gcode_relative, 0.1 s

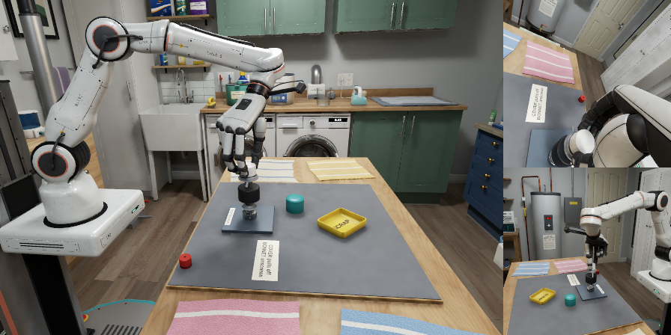R 581 33 1040, -1 1 -100, -51 -86 0, 34, tips 22 36 176, 34 91 178, 8 90 177, -14 57 89, -30 56 80. Camera 698 -741 1331, -12 93 -35, 99 12 -3

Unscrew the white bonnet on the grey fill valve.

G91 G1 X0.1 Y-0.9 Z0.0 A0.0 B-0.1 C9.6 S18.7
M100 (ring) 0.0 0.0 -1.1
